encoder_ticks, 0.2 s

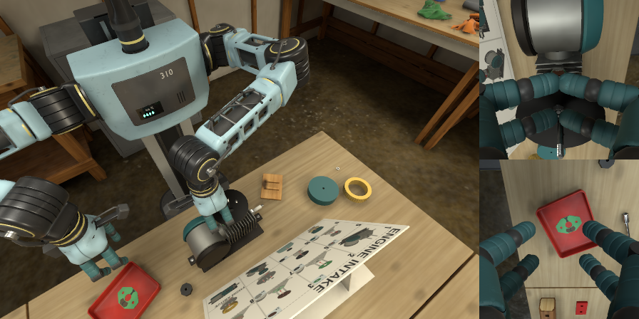R joints 119 67 -108 118 104 -92 50, 411 -266 216, 0 0 -100, 100 0 0, 41, tips 18 -29 131, 19 29 131, -19 28 131, -19 -29 131. L joints 103 10 -98 87 103 -85 71, 444 -34 182, 1 0 -100, -100 8 -1, 0, tips 19 7 108, 19 -7 108, -19 -9 109, -19 8 109. Torso joints 653. Base. Camera 706 -87 723, -54 28 -79, 54 84 -7
3404,2810,816,3391,3229,997,2611,41,18,-29,131,19,29,131,-19,28,131,-19,-29,131,3225,2156,935,3035,3220,1078,2860,0,19,7,108,19,-7,108,-19,-9,109,-19,8,109,653,0,0,2048

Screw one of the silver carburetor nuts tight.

3403,2810,816,3390,3229,998,2611,42,18,-29,131,19,29,131,-19,29,131,-19,-29,131,3208,2179,955,3077,3200,1068,2447,0,19,5,107,19,-5,107,-19,-6,107,-19,5,107,653,0,0,2048
